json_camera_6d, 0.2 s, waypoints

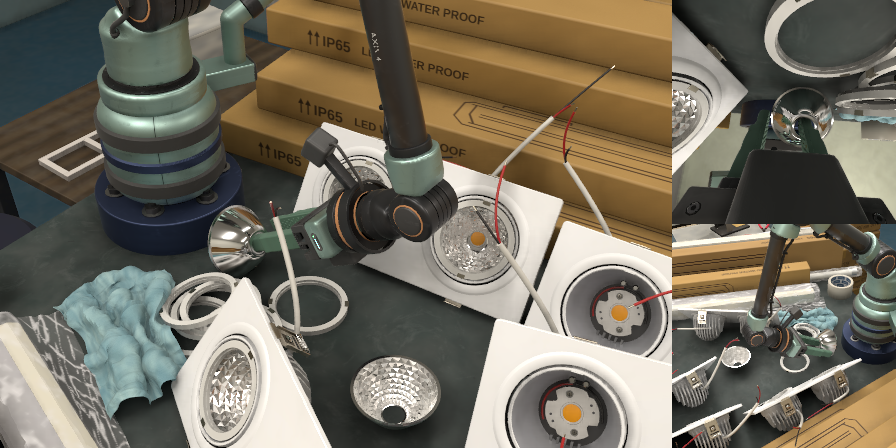R -75 11 845, -65 10 76, -63 48 -61, 33. Camera 581, 0 -78 -62
{"arm": {"position": [-0.075, 0.011, 0.845], "rotation": [0.427, 0.871, 0.245, -0.632, 0.481, -0.607], "gripper": 0.033}}

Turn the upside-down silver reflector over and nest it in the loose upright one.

{"arm": {"position": [-0.072, 0.011, 0.843], "rotation": [0.427, 0.870, 0.246, -0.633, 0.481, -0.607], "gripper": 0.033}}
